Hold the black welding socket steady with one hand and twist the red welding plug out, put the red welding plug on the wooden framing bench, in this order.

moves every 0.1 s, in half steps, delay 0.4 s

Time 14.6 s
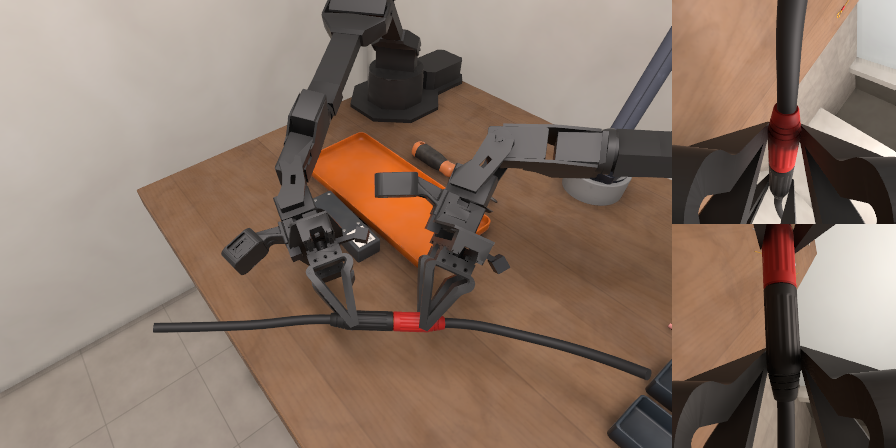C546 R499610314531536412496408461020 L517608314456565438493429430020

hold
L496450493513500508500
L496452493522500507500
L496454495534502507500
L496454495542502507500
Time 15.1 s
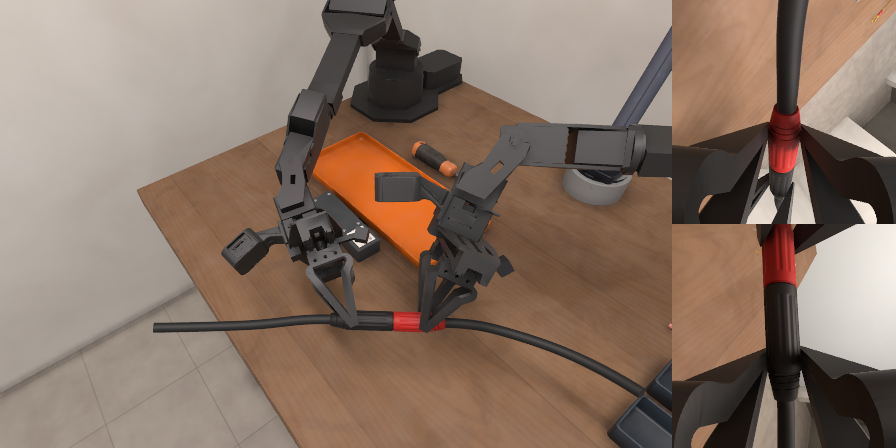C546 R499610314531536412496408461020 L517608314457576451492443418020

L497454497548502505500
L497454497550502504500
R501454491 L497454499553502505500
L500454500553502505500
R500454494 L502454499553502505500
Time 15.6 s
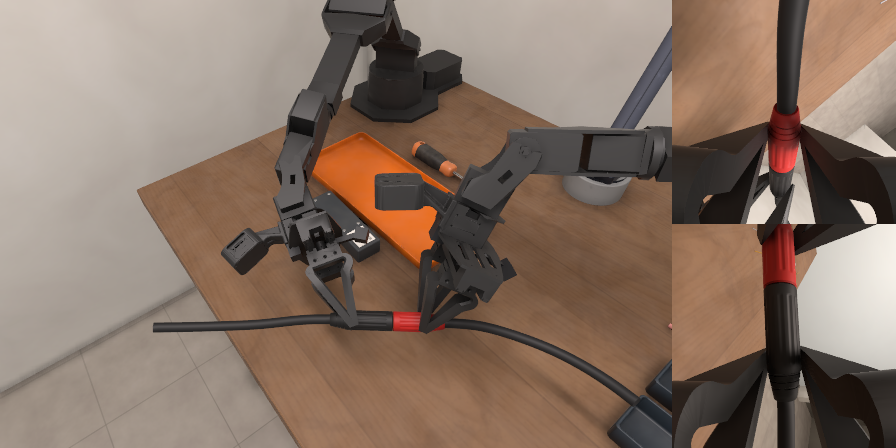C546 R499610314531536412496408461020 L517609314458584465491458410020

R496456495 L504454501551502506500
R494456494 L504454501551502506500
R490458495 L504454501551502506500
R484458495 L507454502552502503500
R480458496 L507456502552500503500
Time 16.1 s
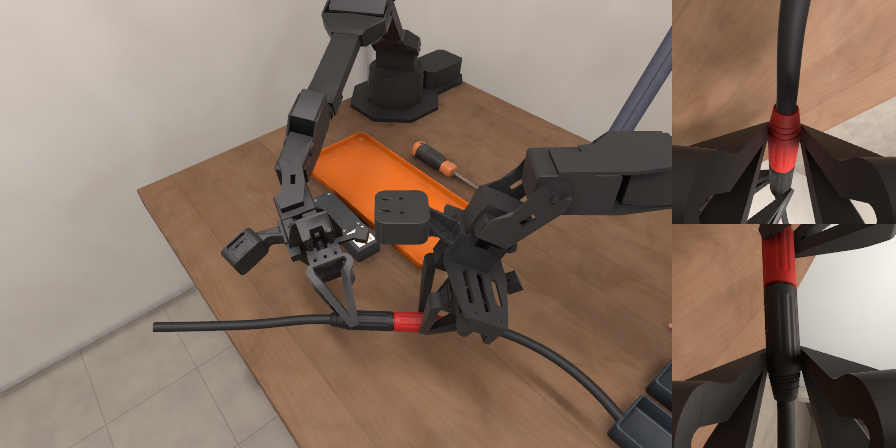C546 R499609314531536412496408461020 L518609315461592496490491401020

R478458497492504503500 L509466501551500501500
R473460496 L509474501551500500500
R470460498 L509480501552502497500
L507484502552502497500
R462460500 L505486502552502497500
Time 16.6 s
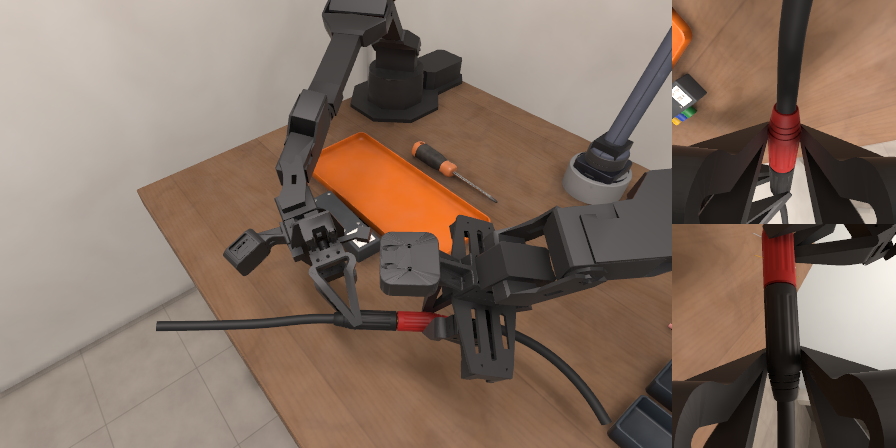C546 R500609315533536413496408461020 L519610315464589527490525404020

L505486502552502497500
L506484504552502497500
L506482504552502497500
L510482503552502499500
L512482504552502499500
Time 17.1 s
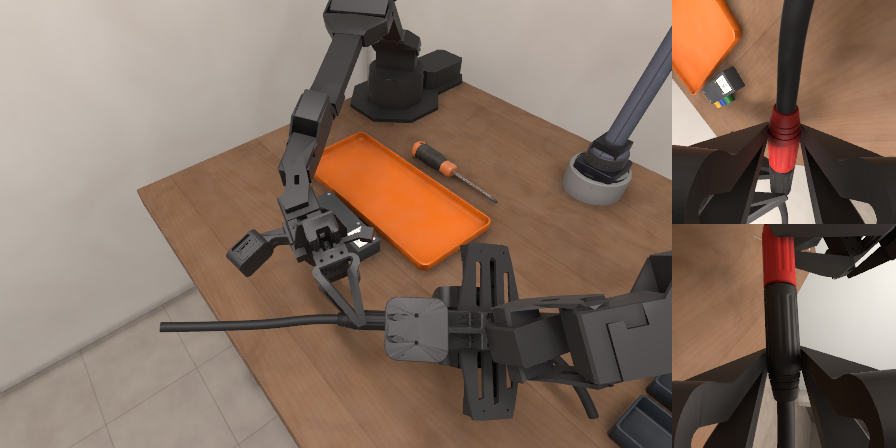C546 R501609314533536413496408461020 L520610316467576556491556418020

R458460500 L516480503552502499500
L516478503550502498500
L517468500535500503500
R460460499 L521460499516500505500
R453460499 L522458503498502507500
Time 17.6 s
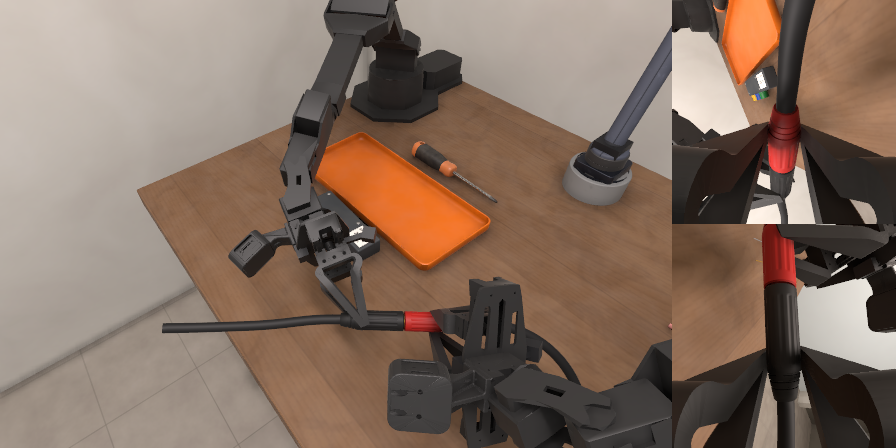C546 R502609314534536413497408461020 L522610316469554579492581442020

L525456504486502509500
hold
hold
L504456507495502510500
hold
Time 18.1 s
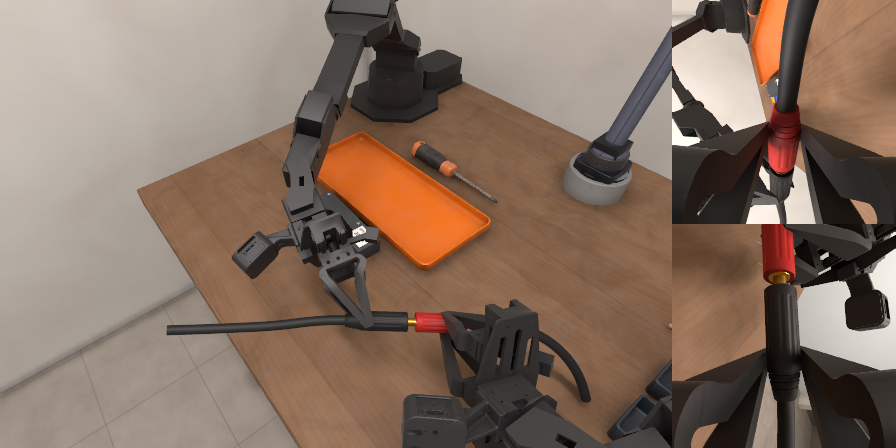C546 R504610314535536414497408460020 L525610316470542586494589455021

R501460491492500501500
hold
R501458496
R495452510498502501500 L499456509492500509500
R486446528506504498500 L497462510488496508500
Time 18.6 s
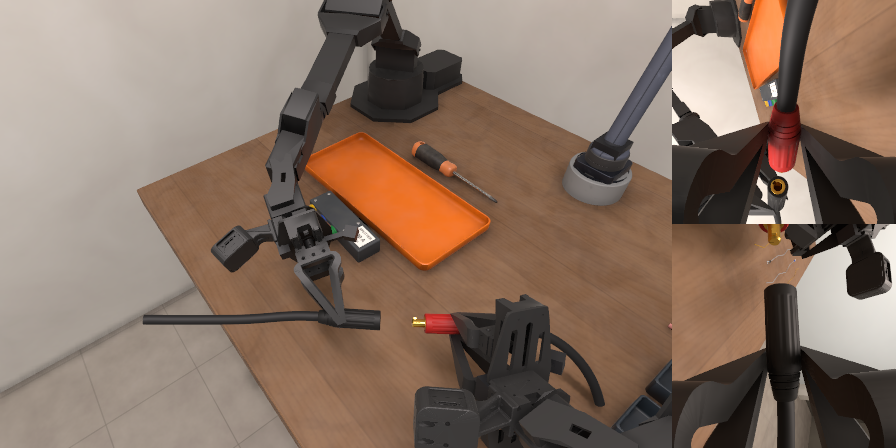C546 R496609315531536412496408461020 L527610316470546584494587450020

R470448555518508496500 L497468510479492505500
R453442571526510495500 L495474510472488505500
R439450582532514495500 L496476508466486505500
R437462587534514495500 L496478508464486506500
R440468590536514494500 L498478505464486506500
R444470589536512494500 L497480503464486506500
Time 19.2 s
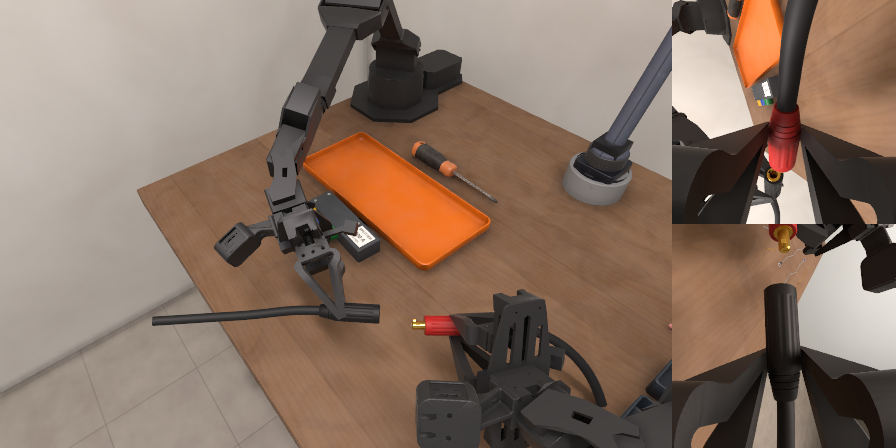C546 R495611320531543415491413452020 L527612316469552579497583444020

R443468585535512497500 L497480503464486506500
R439464582535510497500 L494478502464486506500
R437464583535512497500 L494478502462486507500
R437464583535512497500 L492478503462486507500
R439474580535512497500 L492478503462486507500
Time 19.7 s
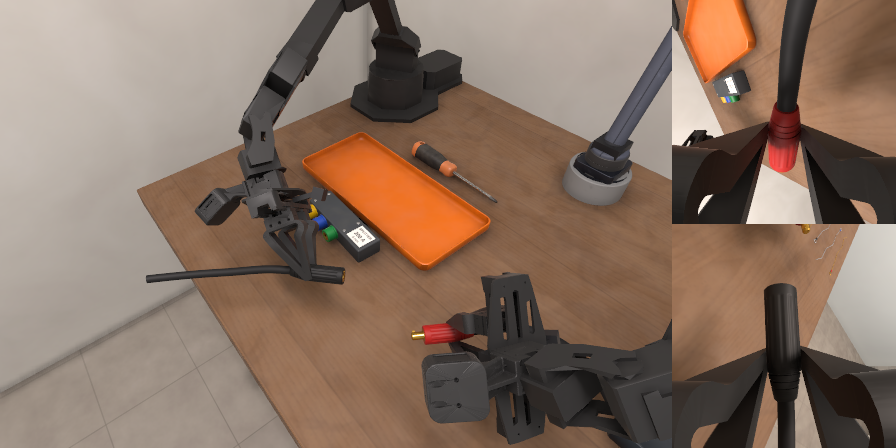C546 R485614337528565429479432429020 L527616316464570561505567426020

R443488579537512496500 L492480503464488506500
R443500581538512493500 L494490502464488506500
R442510583540512493500 L494498500463488504500
R443522579538512493500 L494508500463488504500
R444526572534510495500 L492516501463488502500
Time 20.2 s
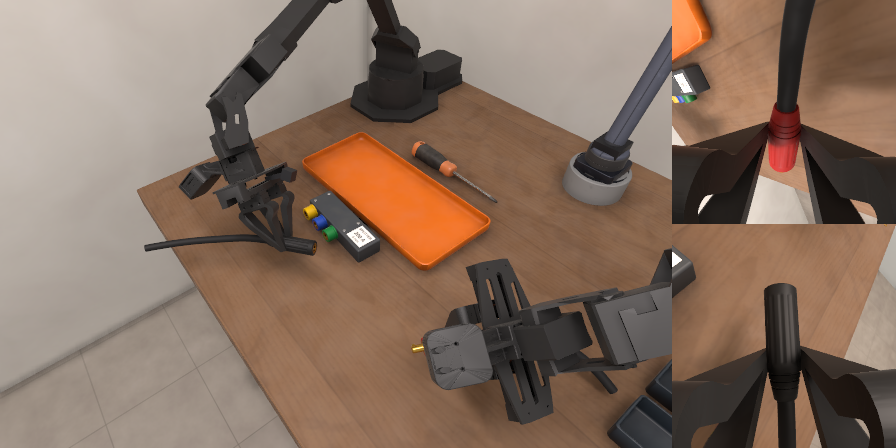C546 R475619355529582450469459414020 L527621315461584538516546413020

R456528555526508495500 L492528501465490503500
R466532541520506495500 L494534502469492502500
R474536530514506497500 L492532503475494502500
R478536522510506499500 L496530501480496503500
R481530517507506502500 L494526502484496503500
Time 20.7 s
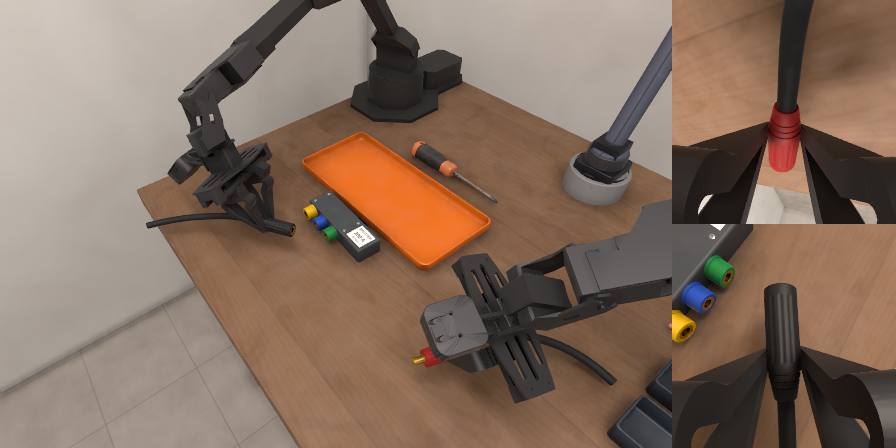C546 R466626371532591473461487409020 L527627315461591512526524406020

R481522513506504500500 L495516504487498505500
R484512510 L494506506
hold
R487488498
hold
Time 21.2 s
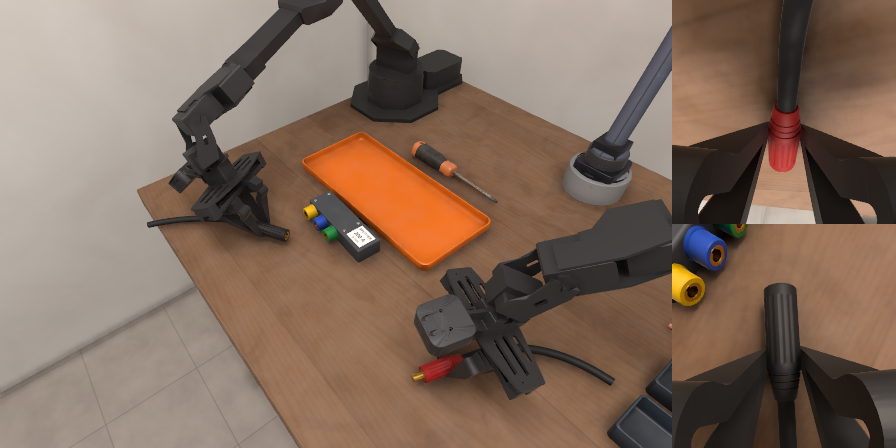C546 R463636378534592483458498409020 L527636314461592496531509405020

R487488498497504503529 L496496508501500502529
L496498508
R487484498 L496488508
R484460495494502506500 L492462501499500504500
R480432490491502510500 L490430495501498508500
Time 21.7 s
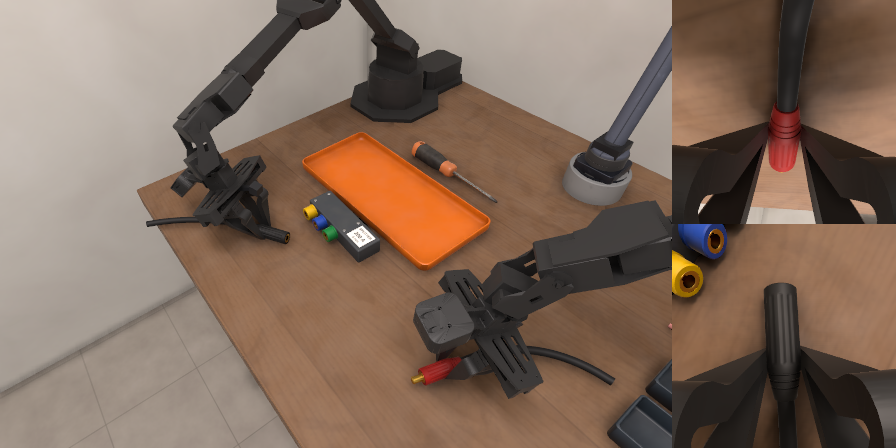C546 R463638379535592484458501409020 L527636314461592493531506405021

R484406491 L492402490
R488380496 L497378491
R505368515 L514364491502500512500
R519372536494502506500 L537368491503500509500
R525384548 L551384489502500506500
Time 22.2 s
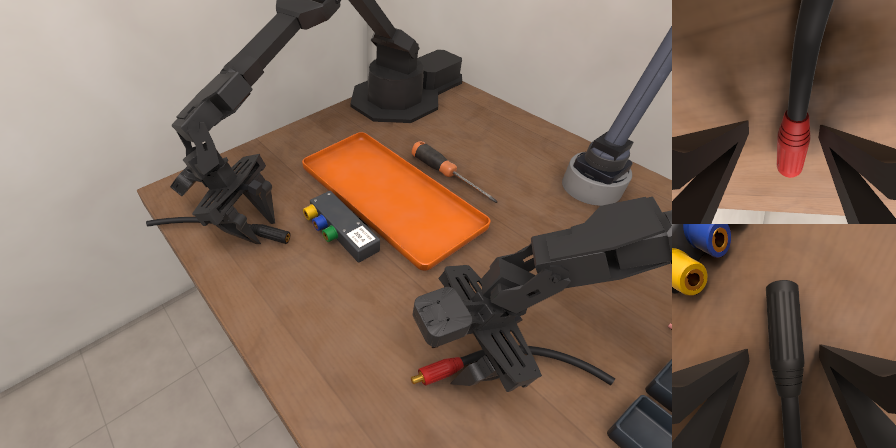C546 R462637379535592485458502409049 L528636316462592493530505405049

R523404549 L551404489
R514428535 L533426491
R505448520 L517446494
hold
hold
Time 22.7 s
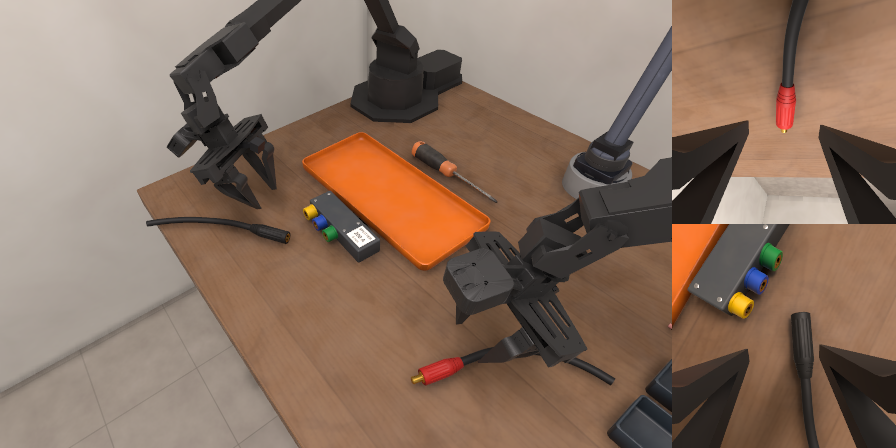C546 R465621383534593484458500409049 L533620315461592494530506405049

hold
hold
hold
hold
hold
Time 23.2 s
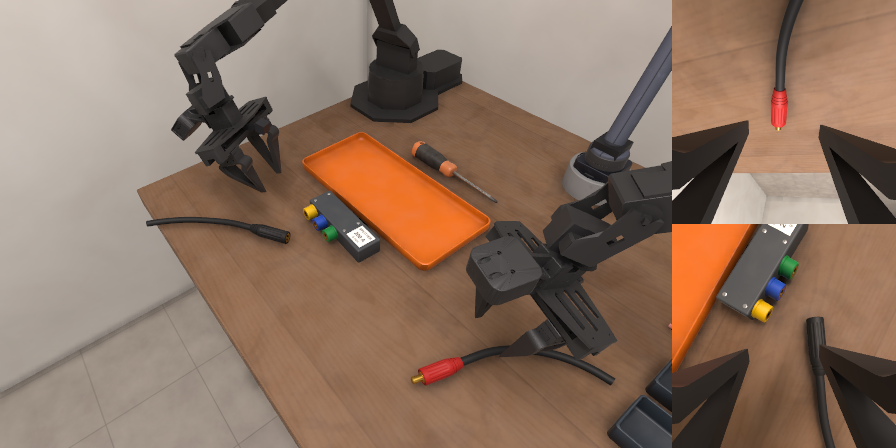C546 R468616387534593484458500409049 L538616314462592493531506405049

hold
hold
hold
hold
hold
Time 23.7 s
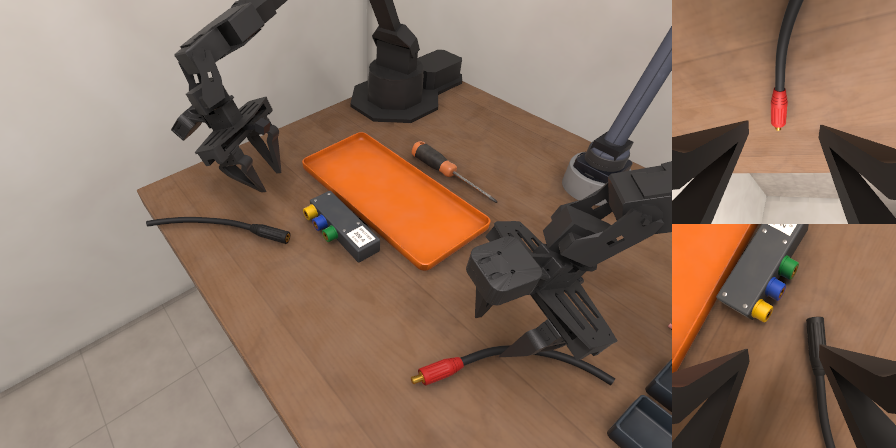C546 R468616387534593484458500409049 L538616314462592493531506405049

done
